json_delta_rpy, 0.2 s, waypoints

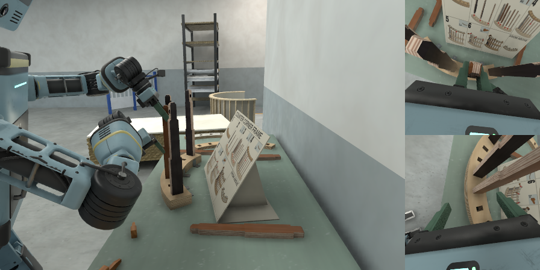R 443 26 139, 53 41 -74, 84 -15 52, 100. L 526 55 277, 55 -19 -82, -33 -94 0, 18. Base. Camera 251 -849 471, 40 87 -27, 90 -42 -2

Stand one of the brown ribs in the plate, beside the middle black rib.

{"right": {"position": {"x": 1.5, "y": 0.0, "z": 0.4}}, "left": {"position": {"x": 1.1, "y": 0.2, "z": -11.9}, "rotation": {"roll": 0.1, "pitch": 0.6, "yaw": 0.0}, "grip": 0.00}, "base": {"forward": 0.1, "left": 0.0, "turn_left": 0.0}}
